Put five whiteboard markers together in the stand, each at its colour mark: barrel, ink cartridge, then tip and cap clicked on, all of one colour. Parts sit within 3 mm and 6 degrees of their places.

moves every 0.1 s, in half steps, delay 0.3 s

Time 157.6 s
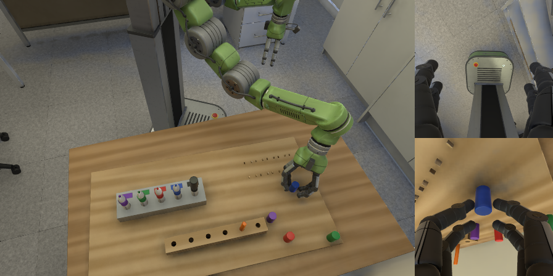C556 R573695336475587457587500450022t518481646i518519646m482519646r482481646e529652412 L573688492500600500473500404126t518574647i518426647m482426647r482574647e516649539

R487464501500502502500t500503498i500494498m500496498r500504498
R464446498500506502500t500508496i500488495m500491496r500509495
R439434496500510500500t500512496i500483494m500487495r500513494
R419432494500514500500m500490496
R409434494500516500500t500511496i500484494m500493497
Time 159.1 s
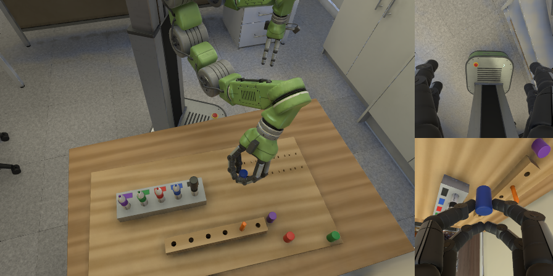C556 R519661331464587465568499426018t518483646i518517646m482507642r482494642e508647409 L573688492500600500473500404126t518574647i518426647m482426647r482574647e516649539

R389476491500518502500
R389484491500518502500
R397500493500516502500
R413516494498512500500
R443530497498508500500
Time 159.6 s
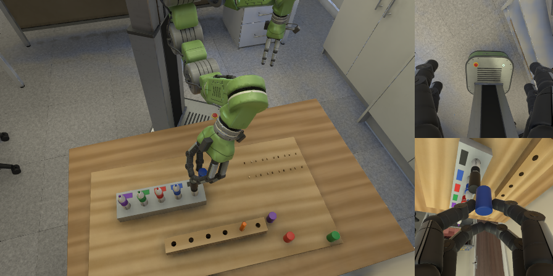C556 R491655328459587472555499417018t518483646i518517646m482507642r482494642e497644406 L573688492500600500473500404126t518574647i518426647m482426647r482574647e516649539

R471532500
R492520500
R498504502500500502500
hold
R499498504
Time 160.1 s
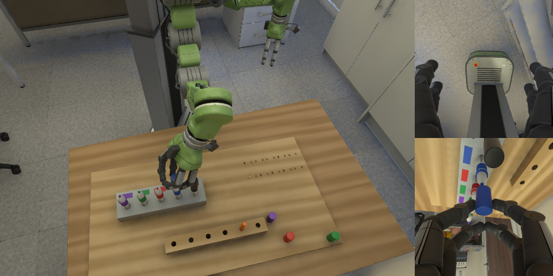C556 R478661327457587474550499413018t518483646i518517646m482507642r482494642e492650406 L573688492500600500473500404126t518574647i518426647m482426647r482574647e516649539

hold
hold
R497500503502500498500
R495500505
R495504505
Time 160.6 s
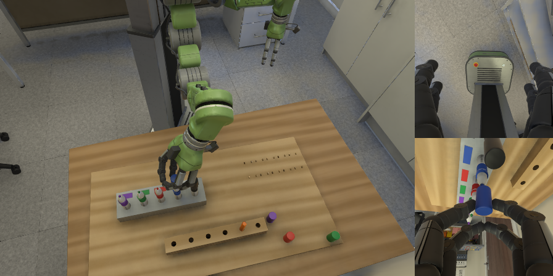C556 R478661327457586474550499413018t518483646i518517646m482507642r482494642e492650406 L573688492500600500473500404126t518574647i518426647m482426647r482574647e516649539

R497512503e499504506
R500522502e498508508
R500530502
R499536504
R499532504t500509497i500488496m500497499r500503499
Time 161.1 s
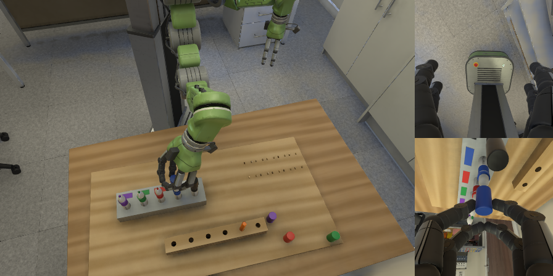C556 R477664327457587475550500413018t518483646i518517646m482507642r482494642e491651407 L573688492500600500473500404126t518574647i518426647m482426647r482574647e516649539

R500518502t500503499i500496499m500499500r500501500
R500502502t500499500i500501500m500501500r500499500
Rt500499500i500501500m500501500r500499500
R497494503t500498500i500501500m500502500r500498500
R498486502t500498500i500502500m500502500r500497500
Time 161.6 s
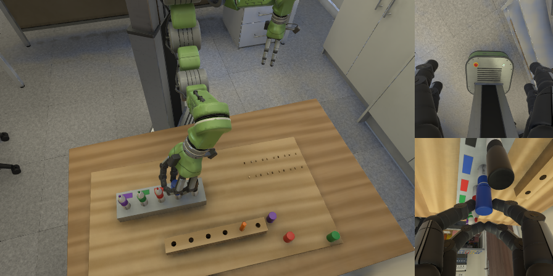C556 R478670327457587475550500413020t518483646i518519646m482507643r482493643e491655408 L573688492500600500473500404126t518574647i518426647m482426647r482574647e516649539

R500474502t500497500i500503500m500503500r500497500
R500468502t500498500i500502500m500506501r500494501
R500470502t500503500i500497500m500504504r500495504
Rt500505500i500495500r500497504
Rt500505500m500500502
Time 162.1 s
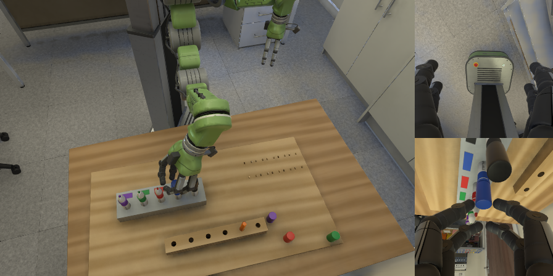C556 R477666327457587475550500413027t518479646i518522646m482511643r482489643e491652407 L573688492500600500473500404126t518574647i518426647m482426647r482574647e516649539

Rt500505500i500495500m500496500r500503500
Rt500505500i500495500m500495500r500505500
Rt500505500i500495500m500495500r500505500
R497500503t500505500i500495500m500495500r500504500
Rt500505500i500495500m500495500r500505500
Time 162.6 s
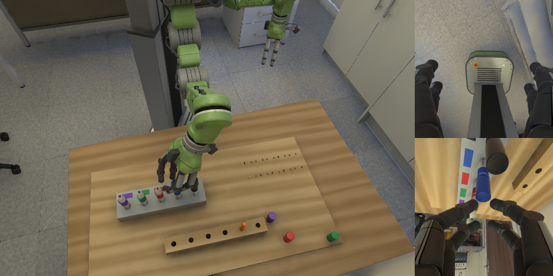C556 R478664327457587475550500413012t518487646i518515646m482511647r482488646e491651407 L573688492500600500473500404126t518574647i518426647m482426647r482574647e516649539

R499502504t500505500i500495500m500495500r500505500
R500510502t500505500i500495500m500497500
R500522502t500503500i500495500
R500532502t500503499i500496499m500494498r500506498
R498540502t501507496i500489495m500487494r500513494
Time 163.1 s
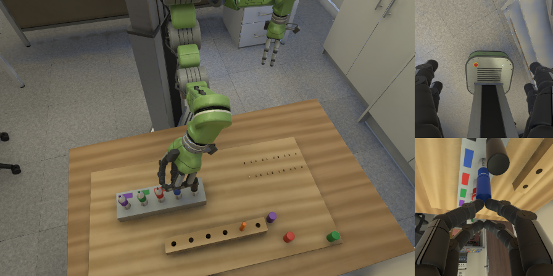C556 R477665327457587475550499413000t518494647i518508647m482506647r482493647e491651407 L573688492500600500473500404126t518574647i518426647m482426647r482574647e516649539

R498542502t501511494i500484492m500481490r500518491
Rt501511495i500484493m500481490r500519490
Rr500518491
Rt501510496
R497536497t501509496i500485494m500482491
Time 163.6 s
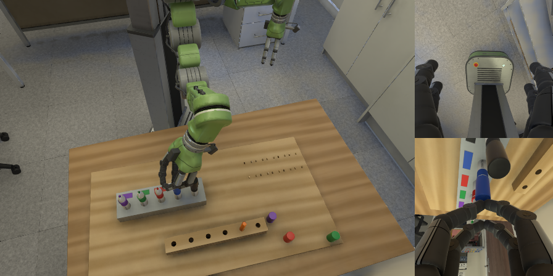C556 R478666328458587473550498413000t517496645i518507644m482505647r482494647e491653407 L573688493500600500473500404126t518574647i518426647m482426647r482574647e516649539

R496522499t501504498i500490497m500489494r500511494
R498502500t501495501i500501501m500501498r500499498
R501474496503498503500t501489502i500508502m500509500r500491500
R510448494502496502500i500509502m500510500r500491500
R533436489498486502500
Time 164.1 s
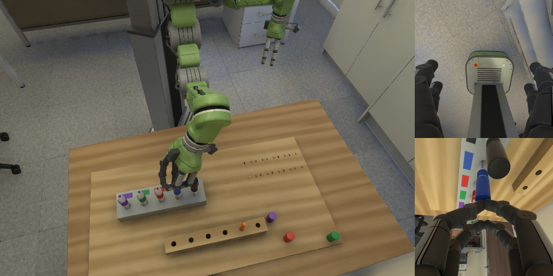C556 R478666328458587475550499413000t517495645i518506645m482506646r482494646e491652407 L573688493500600500473500404126t518574647i518426647m482426647r482574647e516649539

R558444487498476502500m500503500
R581462477498468502500t500494500i500506500m500506500r500494500
R595482470500464502500t500489500i500511500m500511500r500489500
R600500467498462502500
R600510467498462502500m500506500
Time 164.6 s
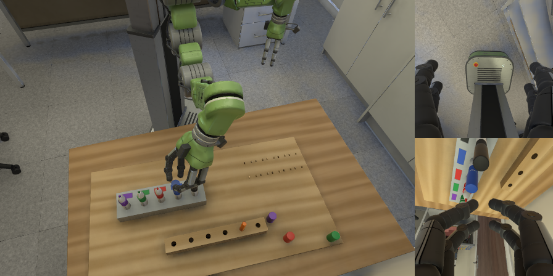C556 R489654323461586468563500422016t518484647i518516647m482516646r482484646e496644403 L572688493500600500473500404126t518574647i518426647m482426647r482574647e516649539

R597516469498462500500
R597518471496462499500
R596524473496462499500
R596530473496460499500
R595534472496460499500
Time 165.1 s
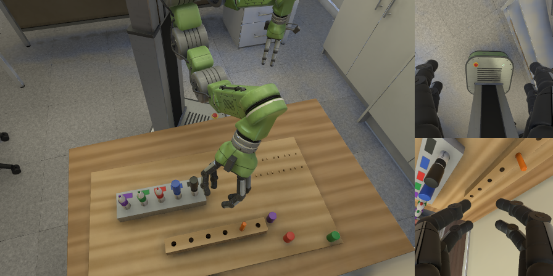C556 R515656314472586457585501447035t518474647i518526647m482525646r482474646e506646399 L573688492500600500473500404126t518574647i518426647m482426647r482574647e516649539

R593538472496460499500
R591542471496462499500
R588546473496462499500
R583552476497460497500
R581560477497460497500
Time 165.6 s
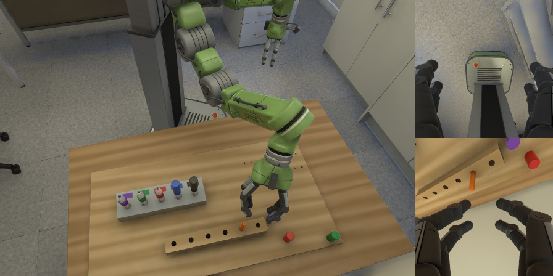C556 R541666306488585448598501478035t518474647i518526647m482525646r482474646e513647398 L573688492500600500473500404126t518574647i518426647m482426647r482574647e516649539

R568566481497466497500
R555568484497472497500
R533558491498482498500
R515542497
R504522501498496500500
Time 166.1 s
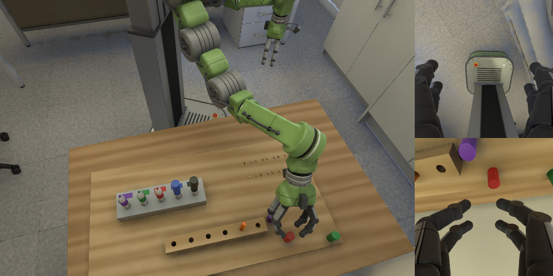C556 R561682300505584445600500509035t518474647i518526647m482525646r482474646e517648397 L573688492500600500473500404126t518574647i518426647m482426647r482574647e516649539

hold
R497500503
hold
R498502502
R499514494498502498500
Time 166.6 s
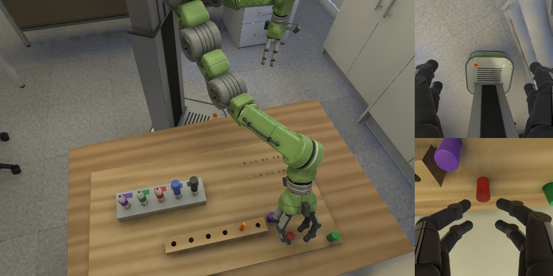C556 R563688299507583445599500513035t518474647i518526647m482525646r482474646e517649397 L573688492500600500473500404126t518574647i518426647m482426647r482574647e516649539

R499528487
R498534489
R499530496t500503500i500497500m500498500r500502500
R498516500t500509500i500492500m500492500r500508500
Rt500502500i500498500m500498500r500502500
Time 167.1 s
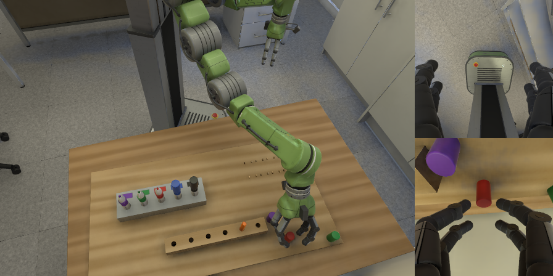C556 R563693297507583445599500512035t518474647i518526647m482525646r482474646e517648396 L573688492500600500473500404126t518574647i518426647m482426647r482574647e516649539

Rt500505498i500492498m500492498r500508498
Rt500505500i500496500m500496500r500503500
R500496502t500504500i500496500r500504500
R500492502t500498501i500502501m500497501r500503501
R497480503t500502499i500496498m500498499r500502499
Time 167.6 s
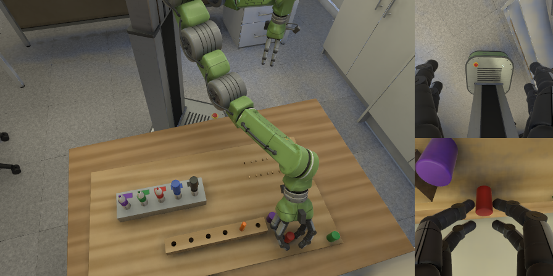C556 R563695296507583445599499512021t518482646i518519646m482518646r482482646e517649396 L573688492500600500473500404126t518574647i518426647m482426647r482574647e516649539

R493464505500502500500t500508497i500490496m500492497r500507497
R475446509500510500500t500513495i500483494m500486494r500513494
R456432514500518500500t500513496i500483494m500487495r500513495
R436430520500526500500t500511496r500508497
R421434523500532500500m500496498
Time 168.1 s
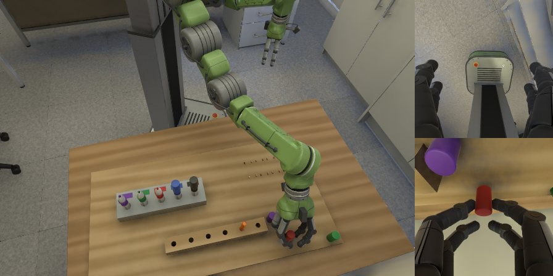C556 R561689297506583444600499510018t518483646i518518646m482509644r482490643e517649397 L573688492500600500473500404126t518574647i518426647m482426647r482574647e516649539

R412442525500536500500r500504499
R408448526502536502500
R405454528502538502500
R403458529502538500500
R401462531500536500500
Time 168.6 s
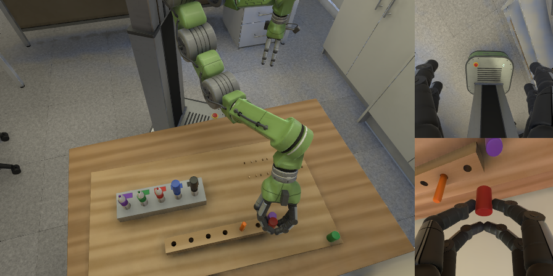C556 R542673302491583444599499483018t518484646i518518646m482506642r482493642e512651399 L573688492500600500473500404126t518574647i518426647m482426647r482574647e516649539

R399464530500536502500
R399468530502536502500
R399472530502538502500
R399474530502538502500
R398476532502538500500
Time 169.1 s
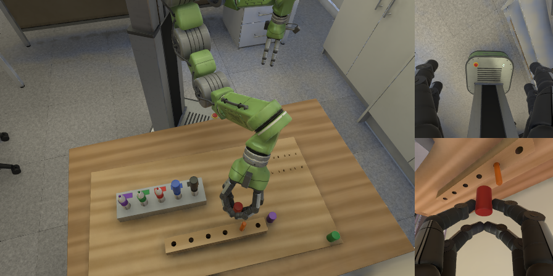C556 R516664310475583450589499454018t518484646i518518646m482506642r482493642e505652401 L573688492500600500473500404126t518574647i518426647m482426647r482574647e516649539

R396478532502536500500
R394482531502536502500
R394486531500536502500
R396490532500536500500
R403498531502532500500
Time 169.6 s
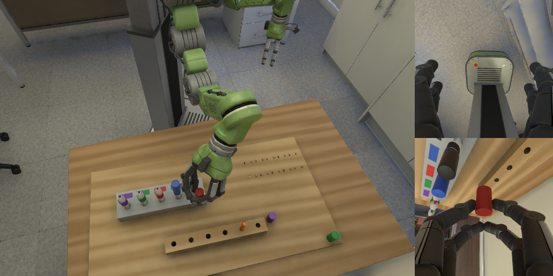C556 R490658318460583461570499428018t518484646i518518646m482506642r482493642e497651402 L573688492500600500473500404126t518574647i518426647m482426647r482574647e516649539

R414506527502526502500
R438516521500516502500
R462520512
R484512507
hold
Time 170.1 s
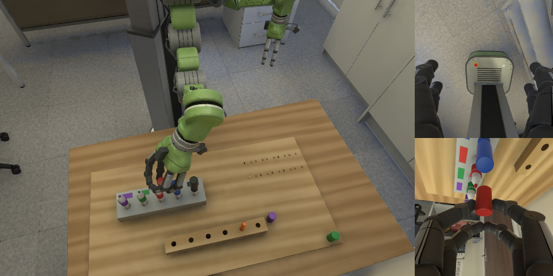C556 R467659324452583471550500414018t518484646i518518646m482506642r482493642e489652404 L572688492500600500473500404126t518574647i518426647m482426647r482574647e516649539

hold
hold
R498498502504500501500
hold
R498500502504500499500
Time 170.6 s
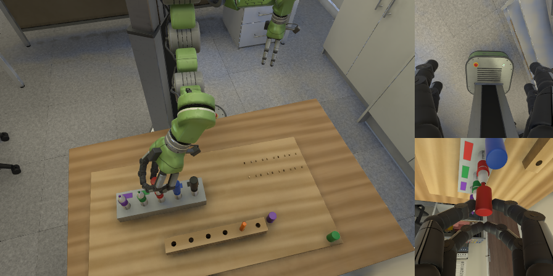C556 R465661325451583472550500413018t518484646i518518646m482506642r482493642e488654405 L573688492500600500473500404126t518574647i518426647m482426647r482574647e516649539

R498504502504500499500
R498508502
R498512502
R500522502
R499528504
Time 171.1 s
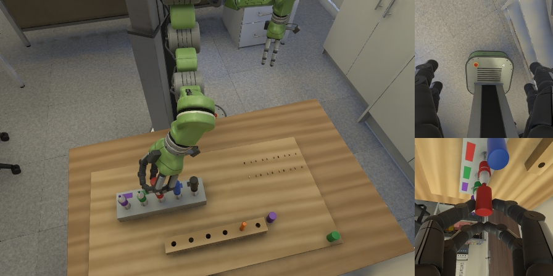C556 R465662325451584475550503413018t518484646i518518646m482506642r482493642e488653404 L573688492500600500473500404126t518574647i518426647m482426647r482574647e516649539

R499534504
R499532504t500509497i500487496m500497499r500503499
R500518502t500503499i500496499m500499500r500501500
Rt500499500i500501500m500501500r500499500
Rt500499500m500501500r500499500
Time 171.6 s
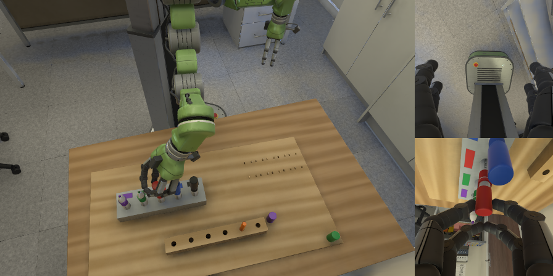C556 R465670325451584475550503413018t518484646i518518646m482506642r482493643e488657406 L573688492500600500473500404126t518574647i518426647m482426647r482574647e516649539

R500494502t500498500i500501500m500502500r500498500
R498484502t500498500i500502500m500502500r500497500
R498472502t500496500i500503500m500504500r500496500
R498466502t500498500m500507501r500494501
R500468502t500504500i500497500m500504504r500495504
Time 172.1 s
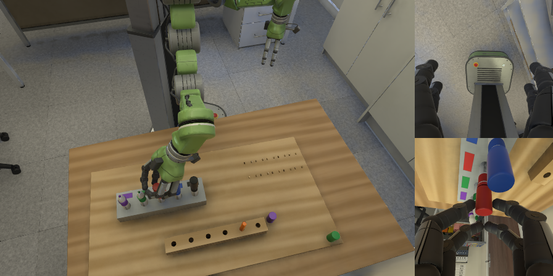C556 R465669325451583475550503413023t518481647i518520646m482508643r482491643e488657406 L573688492500600500473500404126t518574647i518426647m482426647r482574647e516649539

Ri500495500r500498504
Rt500505500r500500502
Rt500505500i500495500m500496500r500504500
Rt500505500i500495500m500495500r500505500
Rt500505500i500495500m500495500r500505500
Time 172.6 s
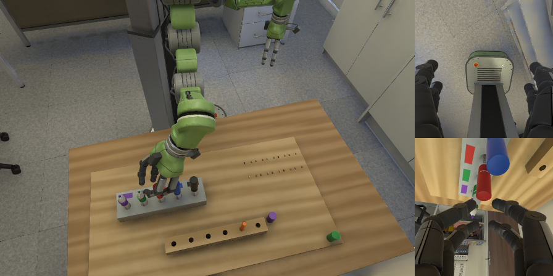C556 R465664325451584475550503413018t518484647i518518646m482514647r482485647e488654404 L573688492500600500473500404126t518574647i518426647m482426647r482574647e516649539

R497500503t500505500i500495500m500495500r500505500
Rt500505500i500495500m500495500r500505500
R497502503t500505500i500495500m500496500r500505500
R500510502t500504500i500495500m500497500
R500522502i500495500
